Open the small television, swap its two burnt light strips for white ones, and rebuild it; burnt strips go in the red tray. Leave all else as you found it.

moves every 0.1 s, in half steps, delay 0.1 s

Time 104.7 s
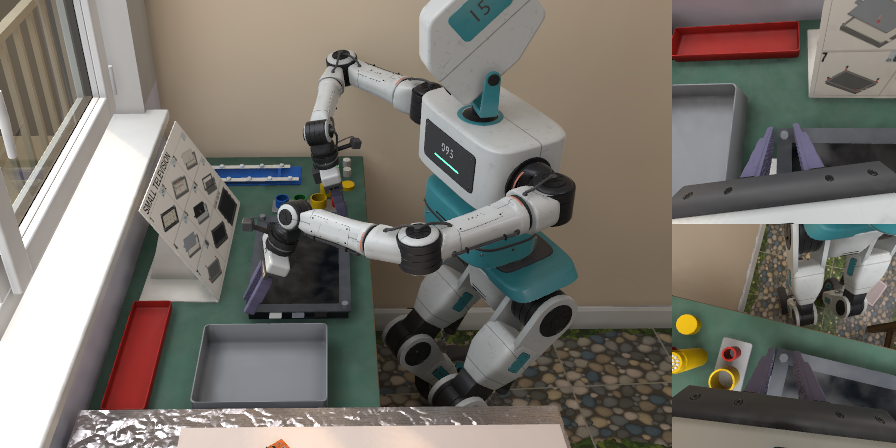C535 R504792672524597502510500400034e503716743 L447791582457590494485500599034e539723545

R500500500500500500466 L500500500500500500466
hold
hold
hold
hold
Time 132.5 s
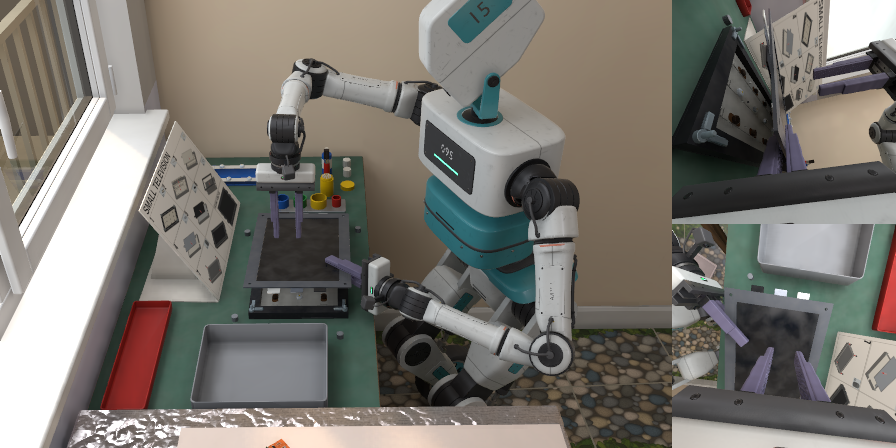C535 R471761613499600493400499500039e482699689 L493781610429511570500401515007e608777529

R523502604509500496500 L502442489506500506500
R522502598508500498500e517498579 L504444460509500505500
R515502578507500500500 L505456430
R508500540 L505470412507498504500
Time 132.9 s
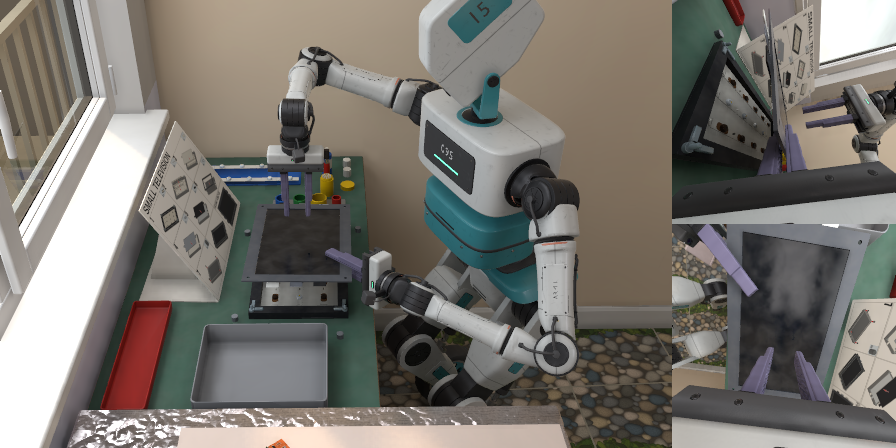C535 R475761634499600498400499500039e484699708 L494771603430509571500401513006e608773525

R503502511 L505482404507496504500
L504484402509496505500
L506486403e529512518
L506486403507496504500e520520524
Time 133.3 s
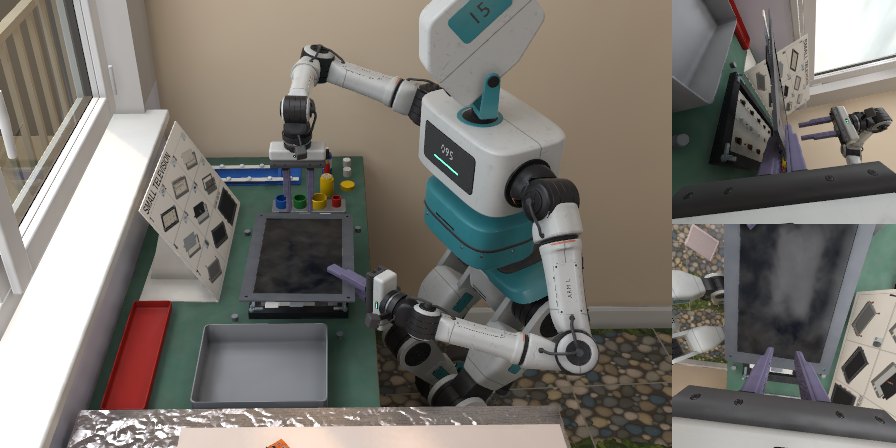C535 R476761637500600499400500500039e486699712 L495767582430507571500400510007e616770522

L504486402510496504500e511520523
L504486402510498504500e502512513
L505486400510498504500e493514512
L505486400e488512509
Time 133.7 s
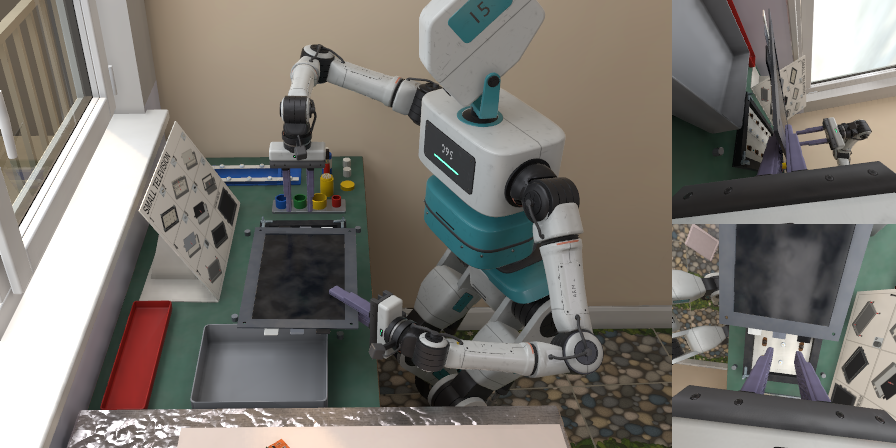C535 R476762637500600500400500500039e486699712 L496765563430505571500400507007e618772524

L506486403509496505500e485500498
L506486403510496504500e483490489
L505486400
L506486403507498504500
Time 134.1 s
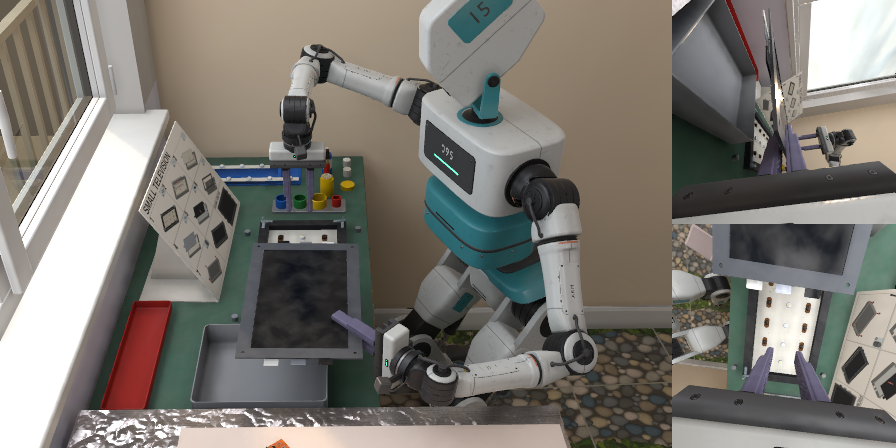C535 R476761637500600500400500500039e486699712 L498763539430502571500400503007e614771522

L506486410509498505500e461496495
L504488425e460502501
L501490449507496504500e467502503
L501494475e483504504
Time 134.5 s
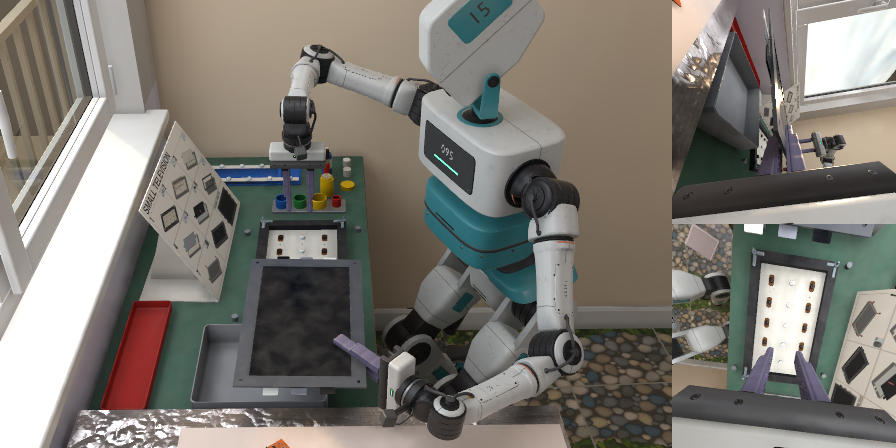C535 R476762637500600500400500500039e486699712 L499761520429501571500400501007e606768519

hold
hold
L499494502
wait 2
R502498501
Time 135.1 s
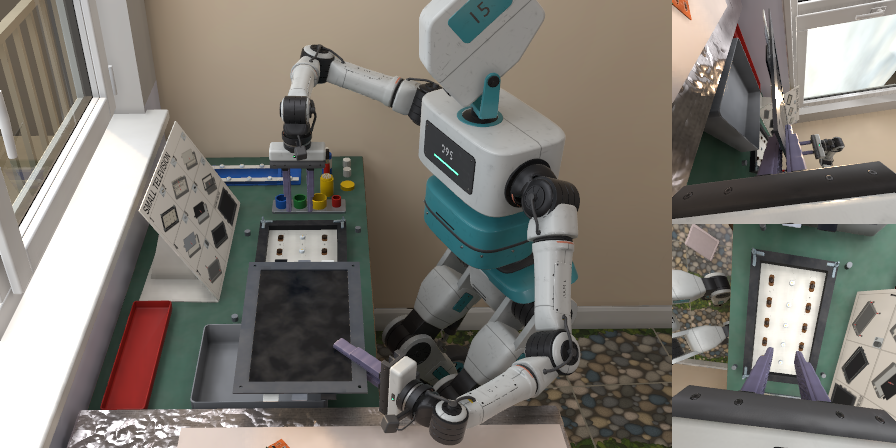C535 R476761637500600500400500500039e486699712 L499761519429500570500400500007e604768520

hold
R501500503
hold
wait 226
B498500507
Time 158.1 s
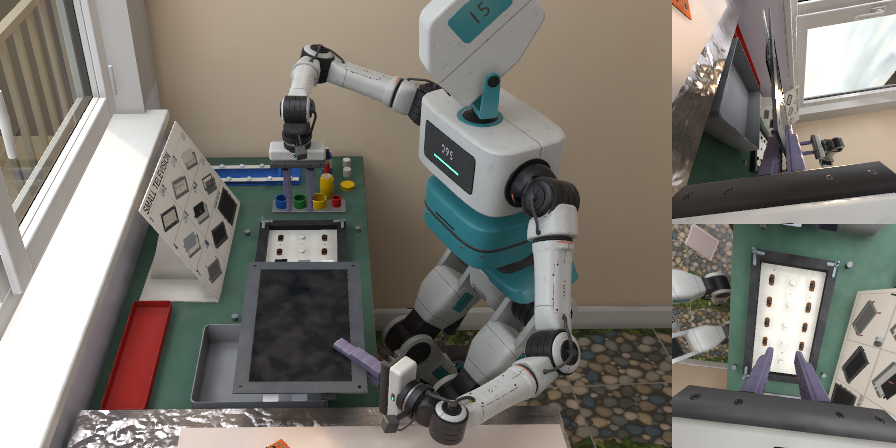C535 R476762637500600500400500500039e486699712 L499761519429500570500400500006e604768520

B496500518
B494500531
R501498498 L504494498 B492500543
R501498498500498500500 B489499553
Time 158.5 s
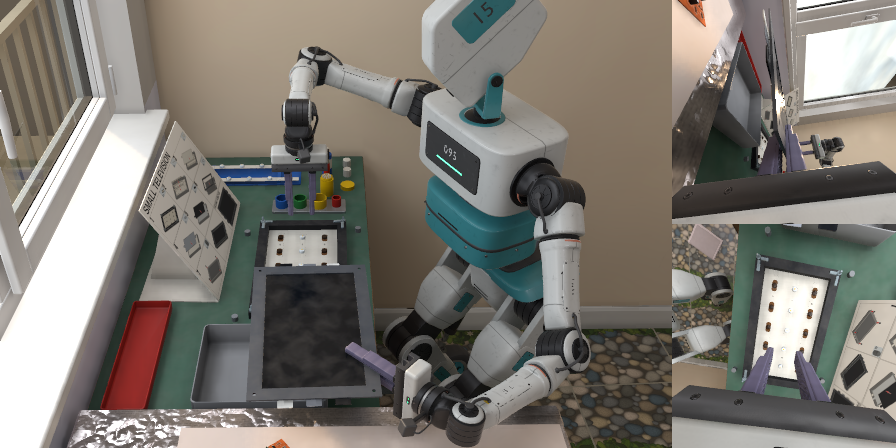C535 R478762632500600500400500495039e483699707 L506761514425500566500400500006e612768521

B488499561
R503500499 L502496501 B487499567
B486499571
L502496501 B486499574
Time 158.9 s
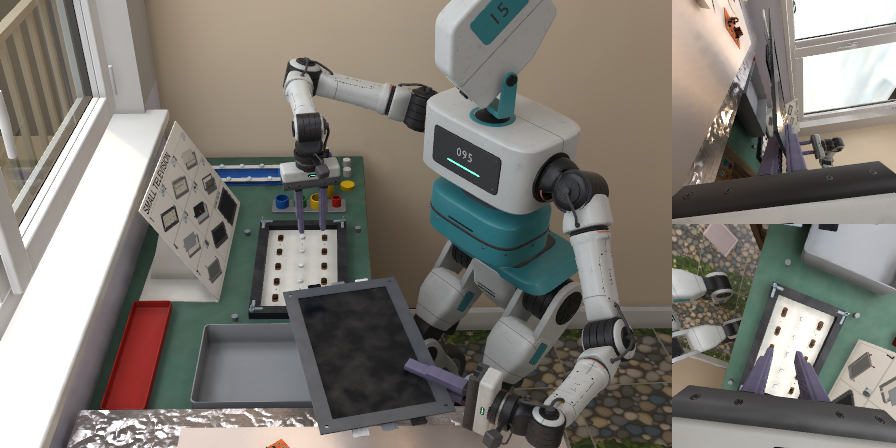C535 R485761613500600500403500476039e477699688 L535761503414500551500400501006e638768529

B486499573
B487499570
B488499565
B489500558
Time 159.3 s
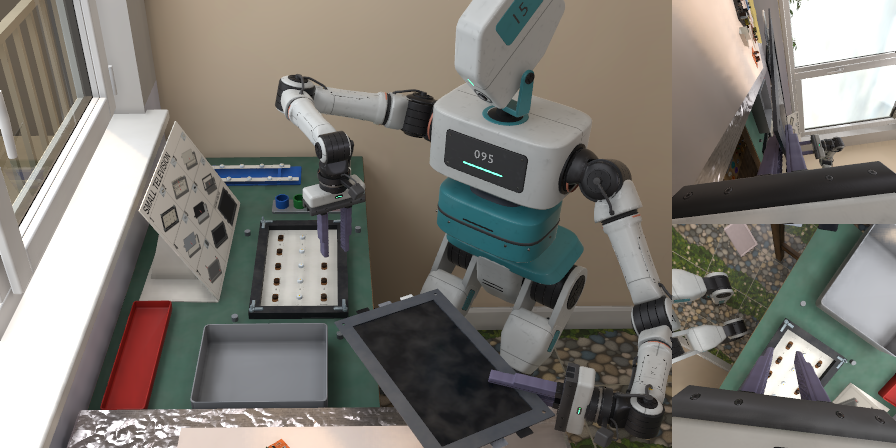C535 R497762594500600500410500457039e474699663 L569761496406500533500400501006e667768545

B490500549
L497494501 B492500538
R499500502 L496494502 B495500527
B498500514
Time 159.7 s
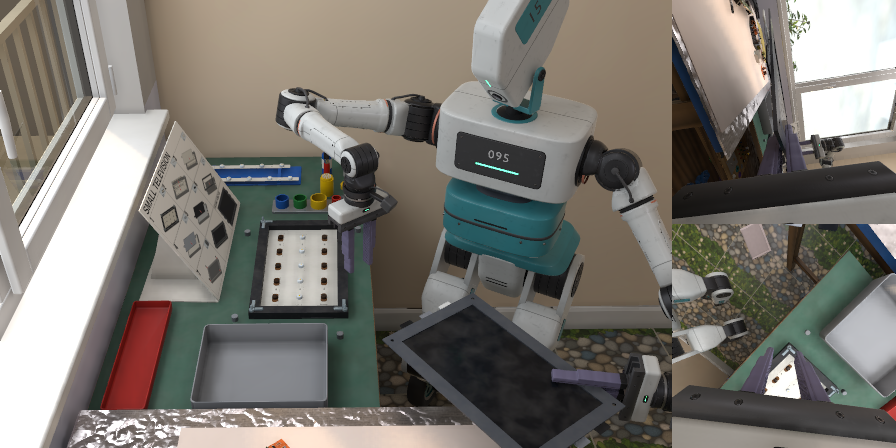C535 R511761580500600500419500441039e476699646 L599761497401500515500400501006e684768559

R496500502 L496496500
hold
hold
hold
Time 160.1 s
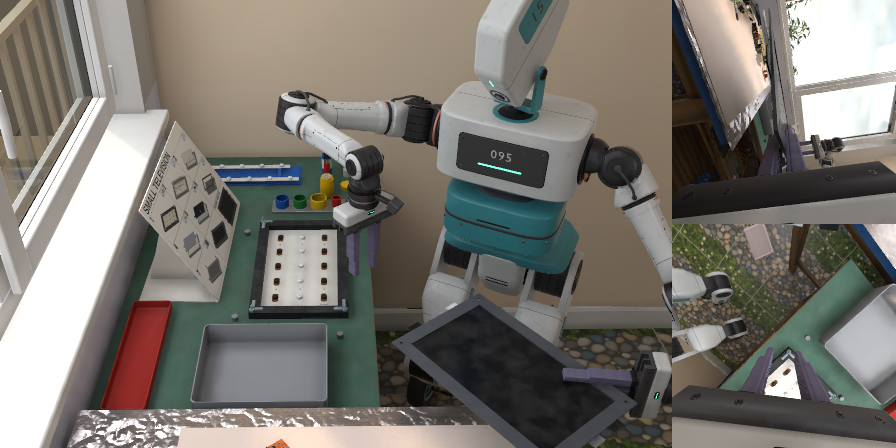C535 R513762579500600500420500440039e476699644 L602761497401500513500400500006e686768561

hold
hold
L500500500500500500500
hold
hold
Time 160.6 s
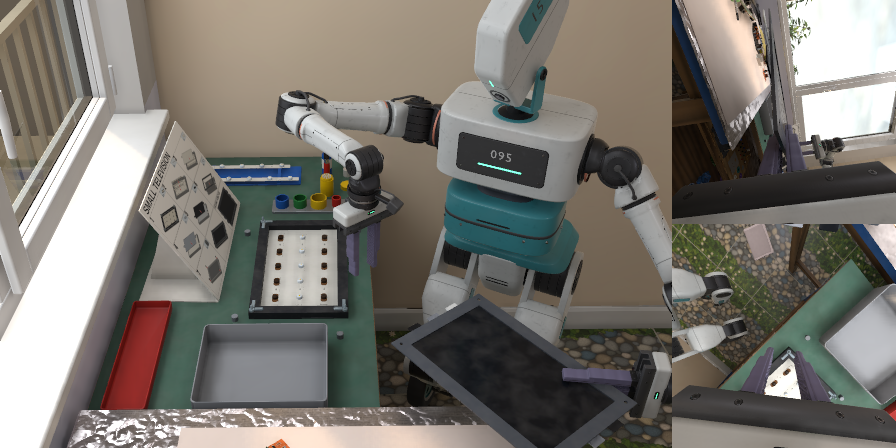C535 R513762579500600500420500440039e476699644 L602761497401500513500400500006e686767561

L499494502
hold
hold
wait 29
R478500536500510500490
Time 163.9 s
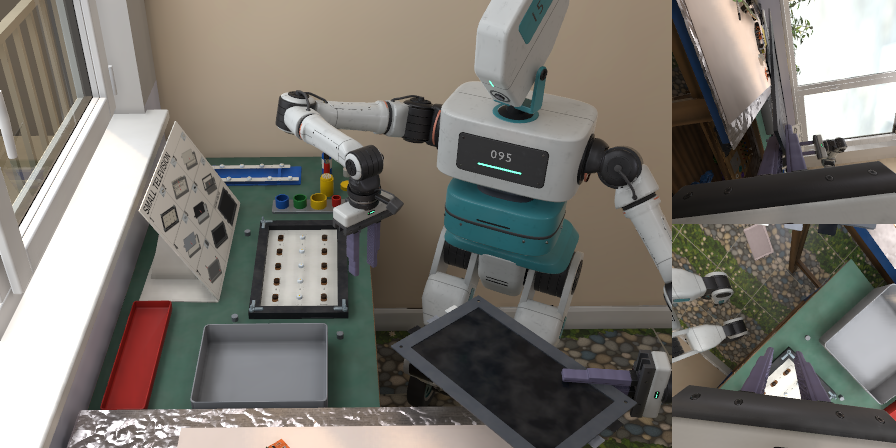C535 R513762579500600500420500440039e476699644 L602761497401502513498400501006e687767561

R454500570500522500500
R444498587500528500500
R443498589500528500500 L499494502500500507500
R441498591500528500500 L502494501
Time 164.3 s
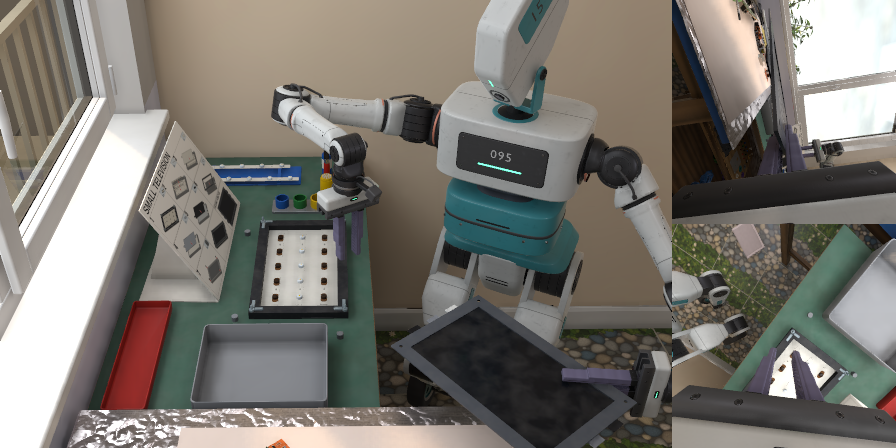C535 R505762591500600499413500451029e472702659 L602761497401502513498400501006e687767561

R440500593502530501500 L501494503500500507500
R439500594502530501500 L499494502
R439498594503530499500 L500494500500500507500
R440498593503530499500
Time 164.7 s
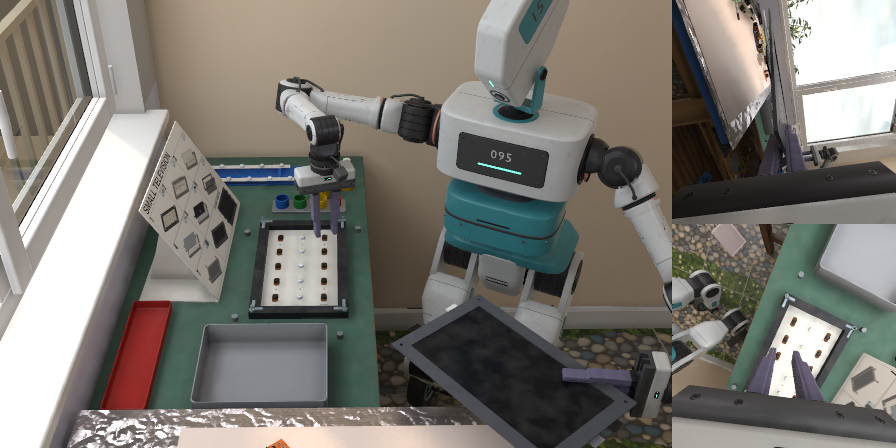C535 R490761615500600499403500475029e472709684 L602761497401501513499400501006e686767561

R441500591502528501500
R444500587502526501500
R452500578502524501500 L499494502500500507500
R471500548502514501500
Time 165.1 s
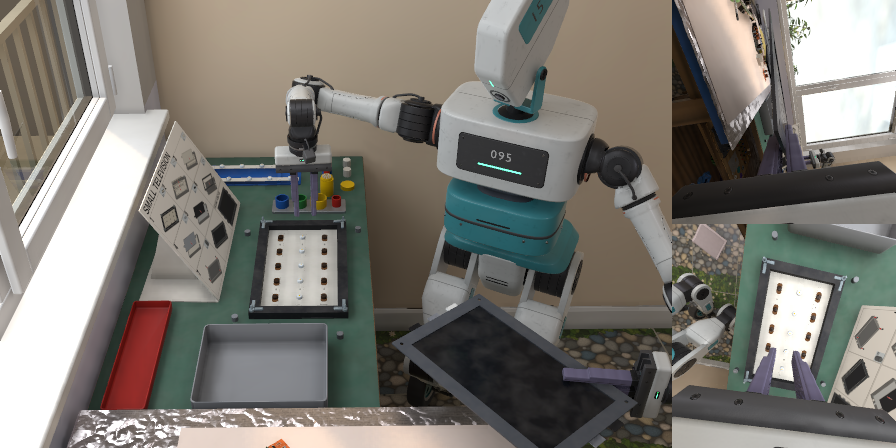C535 R478761634500600499400500496029e480718704 L603761497401500513500400501006e686767561

L499496502501500506500
Re498504492
L500496500
hold
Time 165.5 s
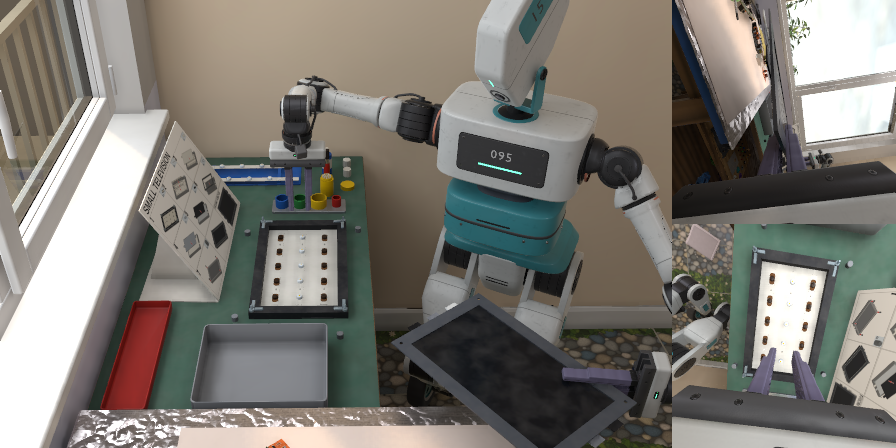C535 R476761638500600499400500500029e483720709 L602761497401500513500400500006e686768562

hold
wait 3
R498500499
hold
hold
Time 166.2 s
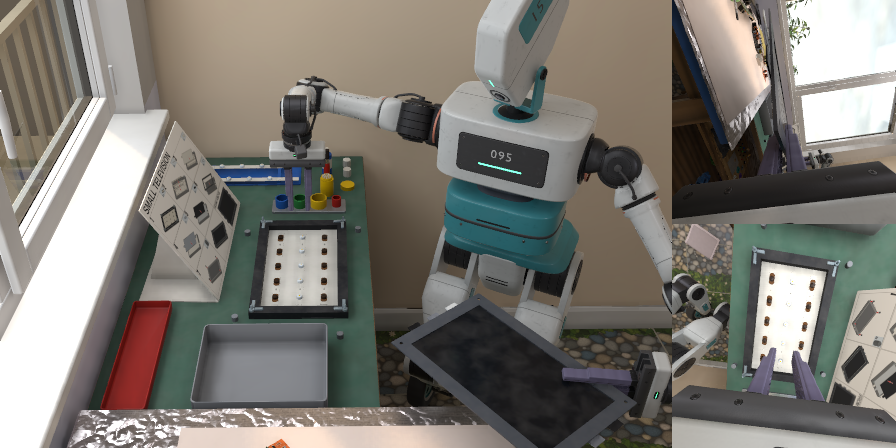C535 R476761638500600500400500500029e482720708 L602761497401500513500400501006e686768561

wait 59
R486524508496500500500
R470552514488500500500
R460566520484502499500
R459568521481500500500e545532549
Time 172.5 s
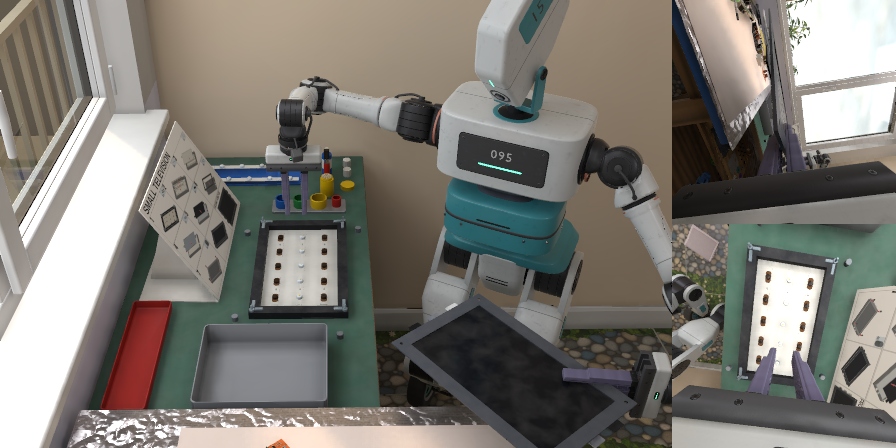C535 R473767639500600496400500500029e486723713 L602761497401500513500400500006e686768561

R460572520481500500500e546530547
R462572516481500500500e543526541
R471574513483500501500e540522534
R481572507483500501500e535520527
